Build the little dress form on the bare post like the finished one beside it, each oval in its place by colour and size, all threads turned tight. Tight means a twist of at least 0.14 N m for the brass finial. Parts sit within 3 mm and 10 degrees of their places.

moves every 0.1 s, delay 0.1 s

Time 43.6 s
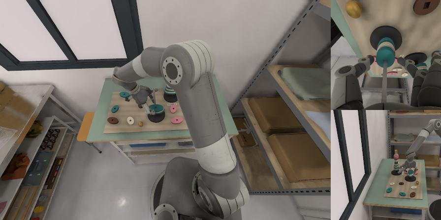C555 R479657370545589502496500600064t500455676i530621660m500543678r470621660e512541316

R479455518500501502500r500504496
R481449522500500502500
R486447525500500502500r500501499
R492447528500501503500r500504497
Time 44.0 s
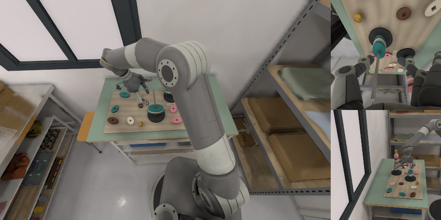C555 R470638378543590501497500600064t500455676i530625657m500543678r470622659e509541315

R500447530500501503500
R511450532500500503500r500502498
R523455533500499504500
R536463533500499504500
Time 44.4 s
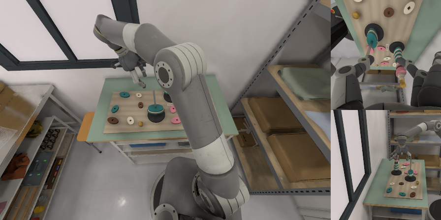C555 R469615391538593501498500600064t500455676i530625657m500543678r470625656e508543316

R546472531500499504500
R552481529500499504500
R556489526500498504500e531495507
R558496523500498503500e533494505
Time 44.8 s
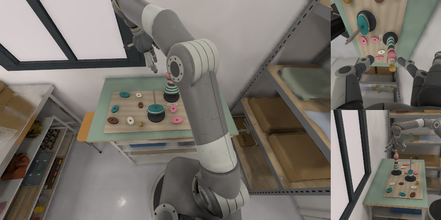C555 R488602405531595501496500600064t500455676i530625657m500543678r470625656e517542319

R559501520500498503500
R558506518500497504500
R558512516500497505500
R557518514500497505500
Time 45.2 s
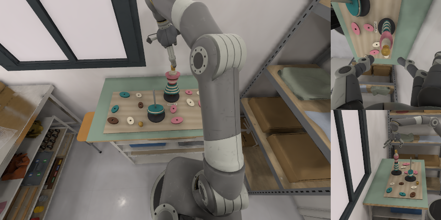C555 R513602414526597502492501600064t500455676i530625657m500543678r470625656e531539321

R555525510500496505500
R550533506500495505500
R546540503500495506500
R541546502499495506500
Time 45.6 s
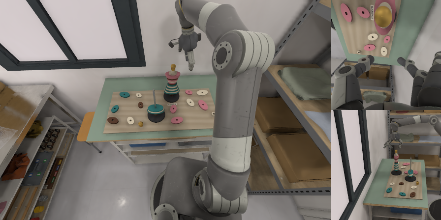C555 R537613419518598502486500599064t500455676i530625657m500543678r470625656e545538321

R536549500499495506500
R533551500500497505500
R532552500500498505500e527514509
R531552502499499505500e527519512
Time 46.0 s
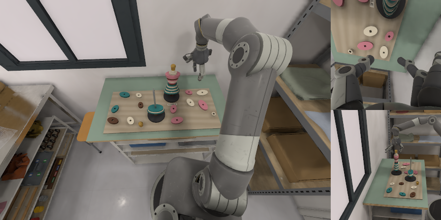C555 R554635419509600501479500598064t500455676i530625657m500543678r470625656e556541323

R530552503499500505500e524522514
R527549503500500504500e521522513
R521542503500501503500e517520511
R515532502e512516509
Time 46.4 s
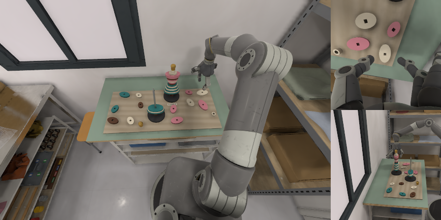C555 R567658420501600500478501598064t500455676i530625657m500543678r470625656e567551329

R508522501
R503512500
R501505500
hold
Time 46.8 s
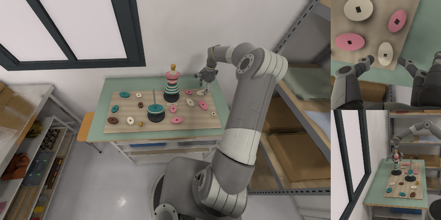C555 R571669421500600500479501598064t500455676i530625657m500543678r470625656e571556332

hold
hold
hold
R500507500
R500514500501500501500
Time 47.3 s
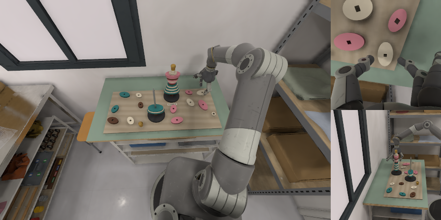C555 R571669421500600500479500598064t500455676i530625657m500543678r470625656e571556332

R500518500
R500518500t500504500m500496500
R499515499t500512500m500488500
R500509500
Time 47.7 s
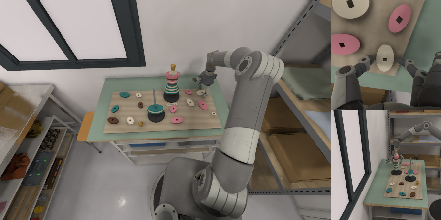C555 R571677421499600500479499598061t500457676i530625657m500541678r470625657e572559334

Rt500504500i500499501m500497500r500499501
R500504501t500508498i500495504m500494498r500494505
Rt500510498i500493506m500490498r500493506
R500504501501500500500i500493506m500490498r500493506
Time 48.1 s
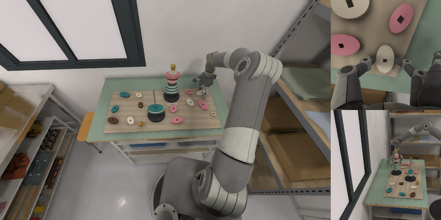C555 R571678421500600500479500598050t500460676i530622659m500533677r470622659e572560335

Rt500510498i500492506r500492506
Rt500511498i500492506r500492506
R500502502i500492506r500492506
R499497501i500492505r500492505
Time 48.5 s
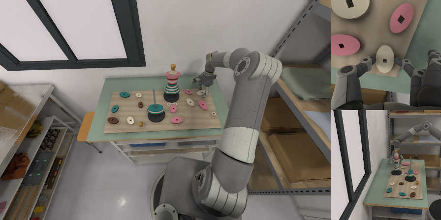C555 R571678421500600499479500598048t500461676i530613666m500532677r470613666e572560335

R497490501i500492505r500492505
R492475498i500493504m500489497r500493504
R487462496i500493504r500493504
R481453494
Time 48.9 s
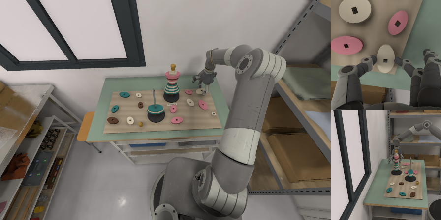C555 R569671420500600501479499598048t500463676i530604672m500534678r470604672e570557333

R476447492500499500500i500495502r500495502
R473445491
R472444490499499500500t500508498i500497501r500497501
R471445490499498500500i500496501r500496501
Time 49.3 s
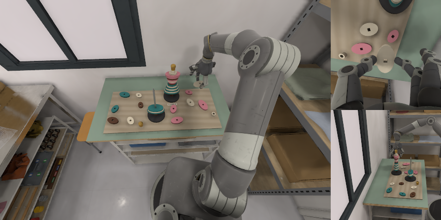C555 R558647417500600501478499598048t500463676i530598675m500534678r470598675e564545324

R470446490
R469446490499499500500e487485484
R469447489499498500500
R467449487499497500500
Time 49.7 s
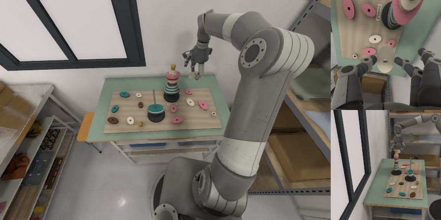C555 R545623412500600501476499597048t500463676i530594676m500534678r470594676e558535316

R464451486499495500500
R459457482499491500500
R455465478499488500500
R452479472499486500500
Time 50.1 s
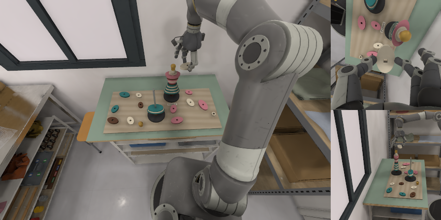C555 R528603404500600501465499594048t500463676i530594676m500534678r470594676e551530309

R450493467499485500500
R450504464499487500500
R451509462499490500500
R454512462500492500500
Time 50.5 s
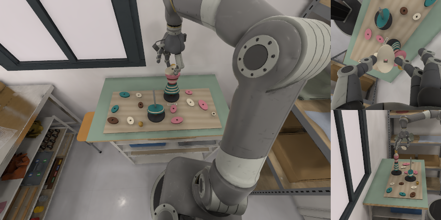C555 R506600390501600500447500585048t500463676i530594676m500534678r470594676e545524300

R456513463500494501500
R462513468499496501500
R470512474499497501500
R480510482500498500500
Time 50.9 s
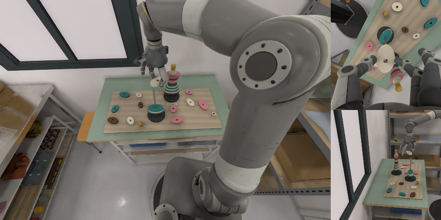C555 R487606374500600500440500580048t500463676i530594676m500534678r470594676e540521293

R488507489500499500500
R495503496
R499501499
hold
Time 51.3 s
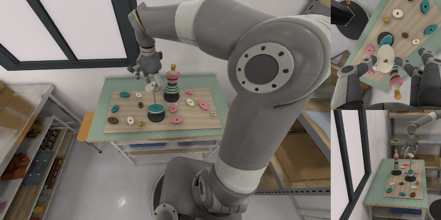C555 R483609370500600500439500579048t500463676i530594676m500534678r470594676e539521291

hold
R501502499500499501500
R501505499
R501508499
